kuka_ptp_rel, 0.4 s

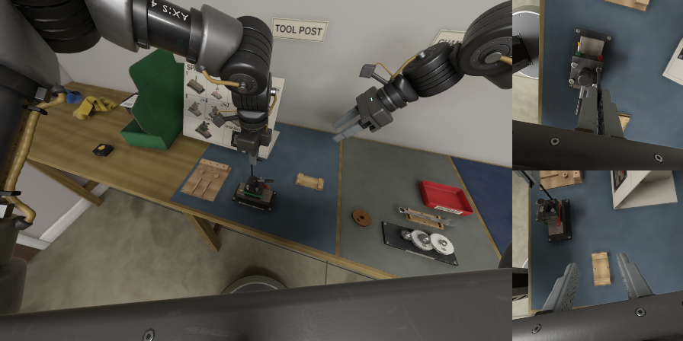R joints 100 60 -78 113 -72 23 81, 504 -271 245, 18 55 -82, 95 -31 0, 50. L joints 124 -6 -116 97 -57 30 80, 469 -26 181, 0 -1 -100, 92 -40 0, 4. Torso joints 731. Base. Head -4 51. Camera 126 -6 558, 62 -5 -78, -8 -100 0

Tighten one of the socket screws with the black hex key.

R: PTP_REL {A1 -0.12, A2 -0.02, A3 -0.06, A4 -0.06, A5 0.08, A6 -0.08, A7 -0.08}
L: PTP_REL {A1 3.98, A2 -0.71, A3 -5.78, A4 2.91, A5 8.99, A6 1.25, A7 -44.44}
L: GRIP(0.3)
SET_torso({t1 0.8})
